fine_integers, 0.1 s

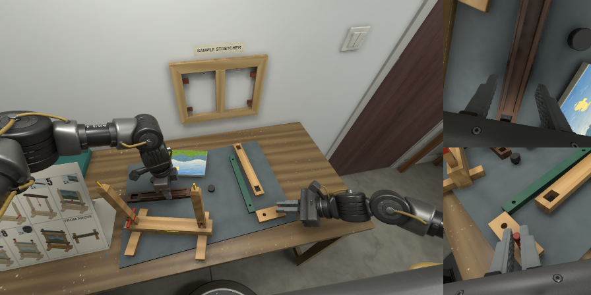R 379 -251 69, 35 75 -57, 91 -42 0, 10. L 510 134 57, 0 0 -100, 100 -4 0, 52. Base. Camera 128 -11 696, 66 -9 -75, -14 -99 0
37908,-25086,6867,-20318,-12977,-10705,998,51011,13447,5736,22634,21766,23,5244,0,0,0

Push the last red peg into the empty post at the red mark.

37953,-25090,6906,-20320,-13015,-10651,0,51027,13420,5766,22634,21766,23,5244,-20,0,4
